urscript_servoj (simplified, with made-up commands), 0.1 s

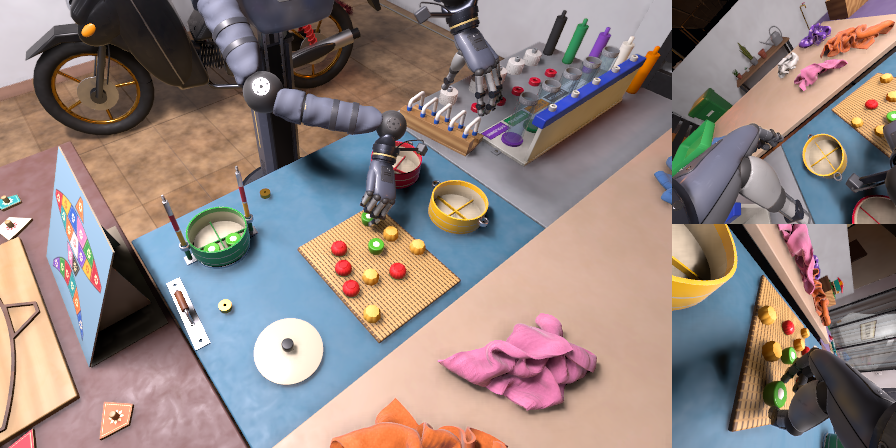R joints 52 3 -71 57 4 -92 67, 624 -110 38, -12 -41 -91, 92 -39 6, 23, tips 15 20 124, 15 72 125, 7 43 74, -10 40 66, -21 39 59. L joints 68 29 -56 95 41 -91 50, 630 127 293, 0 0 -100, -100 0 0, 96, tips 15 12 123, 21 -106 124, 4 -106 125, -13 -107 122, -28 -104 102. Torso joints 719. Base. Camera 1145 -573 818, -53 37 -76, 56 83 1
right: servoj([0.9120, 0.0589, -1.2323, 0.9899, 0.0779, -1.5975, 1.1764])
right: rq_move(195)
right: set_thumb([0.015, 0.020, 0.124])
right: set_index([0.015, 0.072, 0.125])
right: set_middle([0.007, 0.043, 0.074])
right: set_ring([-0.010, 0.040, 0.066])
right: set_little([-0.021, 0.039, 0.059])
left: servoj([1.1943, 0.5044, -0.9793, 1.6538, 0.7242, -1.5825, 0.8702])
left: rq_move(0)
left: set_thumb([0.015, 0.012, 0.123])
left: set_index([0.021, -0.106, 0.124])
left: set_middle([0.004, -0.106, 0.125])
left: set_ring([-0.013, -0.107, 0.122])
left: set_little([-0.028, -0.104, 0.102])
set_torso([0.719])
set_base([0.000, 0.000, 0.0000])

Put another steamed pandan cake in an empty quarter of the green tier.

right: servoj([0.9078, 0.0543, -1.2337, 0.9758, 0.0735, -1.5851, 1.1805])
right: rq_move(207)
right: set_thumb([0.015, 0.023, 0.124])
right: set_index([0.015, 0.067, 0.125])
set_base([0.000, 0.000, -0.0001])
